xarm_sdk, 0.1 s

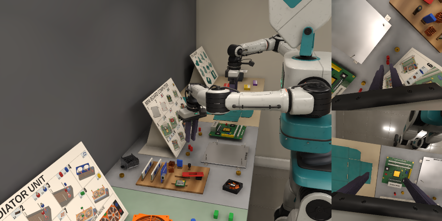R 370 -310 168, 0 0 -100, 0 100 0, 128. L 533 -22 54, 12 -12 -99, 66 75 -1, 21. Base. Camera 200 1303 722, 30 -88 -36, -95 -31 -3
right.set_servo_cartesian([369.6, -309.6, 168.2, 179.9, 0.0, 180.0])
right.set_gripper_position(850)
left.set_servo_cartesian([532.8, -22.0, 54.4, -179.5, 9.7, 138.5])
left.set_gripper_position(140)
base.move(0.0, 0.0, 0.0)

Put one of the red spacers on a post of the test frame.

right.set_servo_cartesian([369.7, -309.8, 168.2, 180.0, 0.0, 180.0])
left.set_servo_cartesian([533.8, -16.9, 49.4, -179.7, 10.2, 135.4])
